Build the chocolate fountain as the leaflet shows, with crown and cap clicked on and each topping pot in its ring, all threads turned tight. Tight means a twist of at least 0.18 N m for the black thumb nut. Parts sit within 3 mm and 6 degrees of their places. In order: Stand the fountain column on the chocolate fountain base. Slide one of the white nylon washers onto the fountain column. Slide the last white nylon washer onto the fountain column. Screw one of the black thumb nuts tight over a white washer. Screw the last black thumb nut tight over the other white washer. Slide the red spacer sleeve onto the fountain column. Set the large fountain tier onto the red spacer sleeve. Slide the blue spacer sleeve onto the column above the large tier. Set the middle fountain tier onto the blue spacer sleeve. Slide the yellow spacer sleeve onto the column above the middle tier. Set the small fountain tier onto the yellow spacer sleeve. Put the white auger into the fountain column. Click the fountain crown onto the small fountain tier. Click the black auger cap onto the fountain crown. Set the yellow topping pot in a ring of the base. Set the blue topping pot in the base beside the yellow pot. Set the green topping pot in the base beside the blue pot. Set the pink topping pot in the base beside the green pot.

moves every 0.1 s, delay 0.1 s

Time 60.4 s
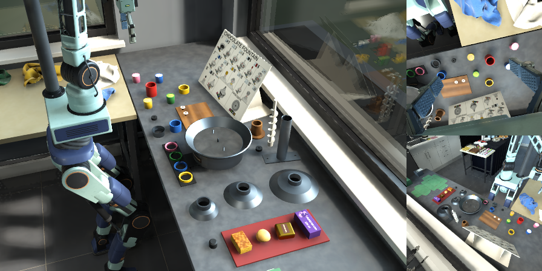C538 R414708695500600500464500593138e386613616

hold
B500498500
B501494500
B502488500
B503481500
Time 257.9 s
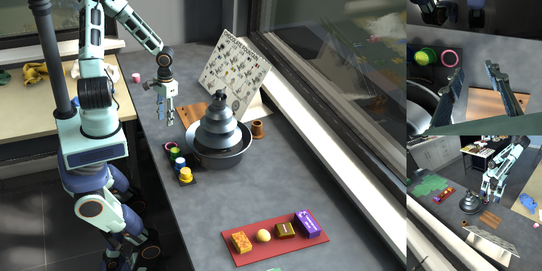C538 R453770634495600495433500574050e398638635

R478490557505484496500
R479491557505483497500
R479491556505483497500
R479492556505483498500
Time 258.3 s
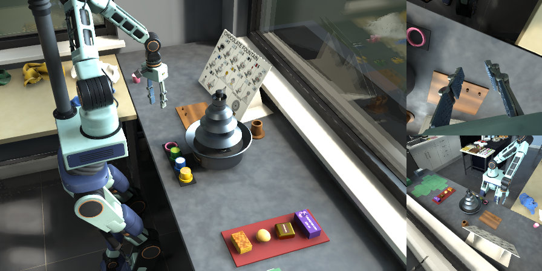C538 R443766659502600501417501555050e384638631

R478493556505483499500
R479494557504483499500e494506504
R479495556504483499500
R480496557505482499500
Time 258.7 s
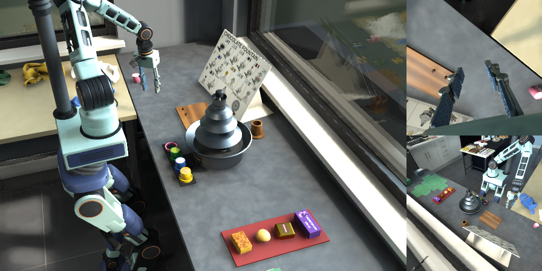C538 R434763683503600508405500532050e378640632

R480498556504482499500
R479499557504482500500
R479501557504482500500
R481503557503481501500
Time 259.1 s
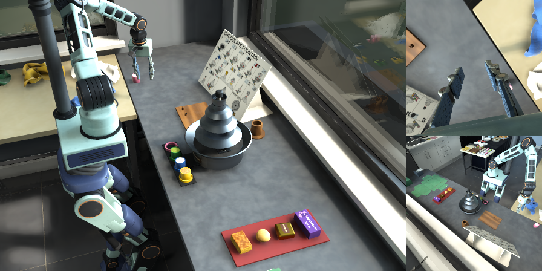C538 R424762708501599514400500506050e377647638

R481506556503481501500
R481510556502480501500
R480514555502480501500
R481520551502481501500
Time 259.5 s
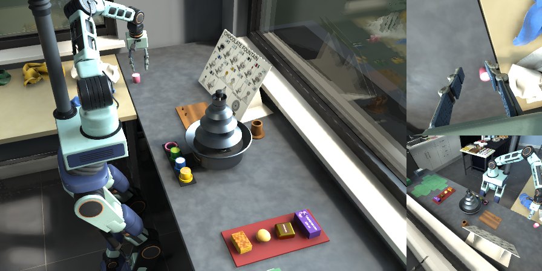C538 R415764732496599515403500476050e381660648

R483524544501482500500
R488523532501486500500
R492519519502491501500
R497510509502495501500
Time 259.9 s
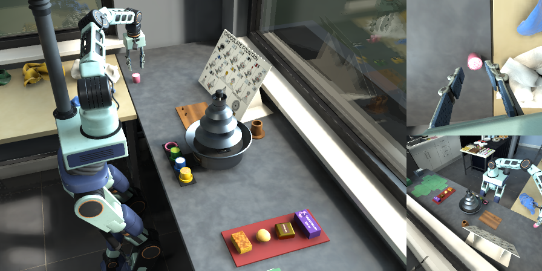C538 R408773749493599514411500454050e389679658

R500503503
hold
hold
R499514501500501500512
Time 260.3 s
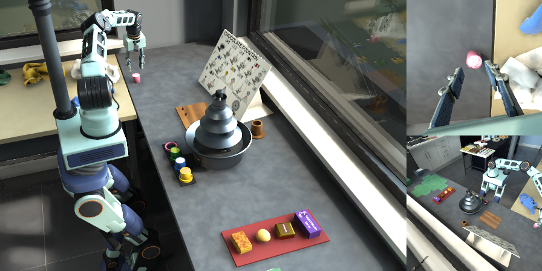C538 R408775750492599515412500452050e390682659

R498527503
R498532503500500500500
R499524502
R500514501
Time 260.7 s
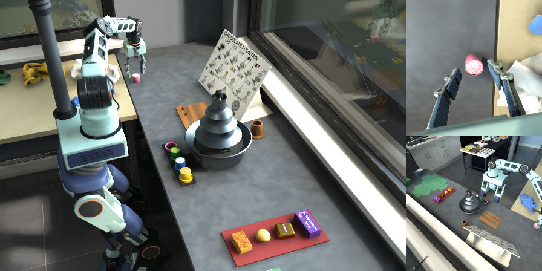C538 R407785751492599515412500452062e391689660

hold
R500500500
hold
R500500499500500500474
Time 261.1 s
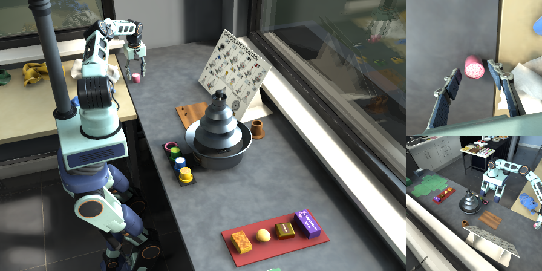C538 R407787751492598515412500452062e391691661

hold
R500500500
hold
hold
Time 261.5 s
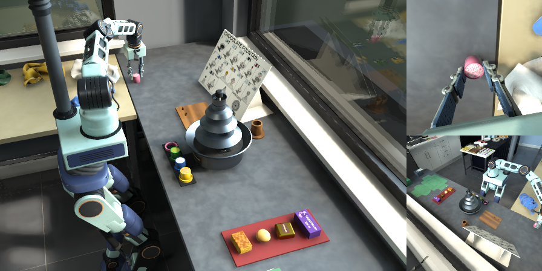C538 R407787751492598515412500452039e391691660

hold
R500498499500500500496
R502488496
R504476490
R510469475e491455489
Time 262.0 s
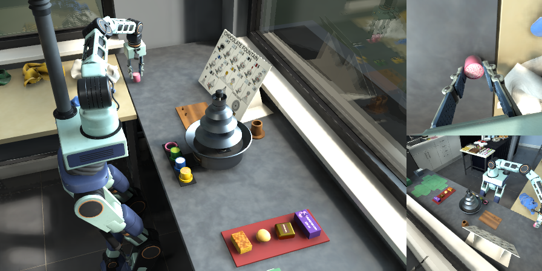C538 R408784750492598516412500452039e390689660

R515470460e490444482
R519475450
R520480446
R521484444
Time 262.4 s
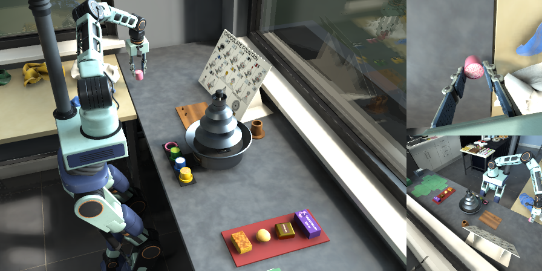C538 R414773732492598517412501452039e386666653

R522487442498499500500
R523490441
R523492442499499500500
R524494441
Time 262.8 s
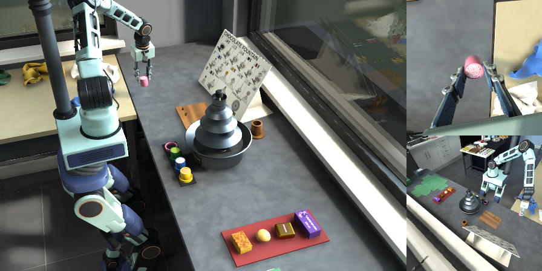C538 R424768707491598516413500451039e388648642

R524495441499499500500
R524496442
R524498442
R523500442499499500500
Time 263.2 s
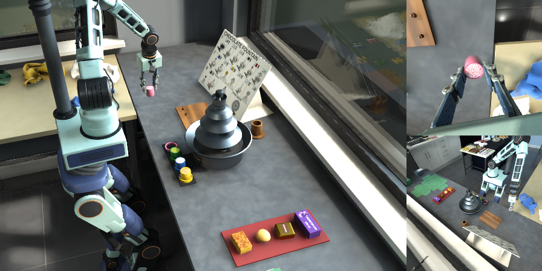C538 R434766682491598516413501450039e394635631

R523501443499498500500
R523502443
R523503443499499500500
R523505443499498500500
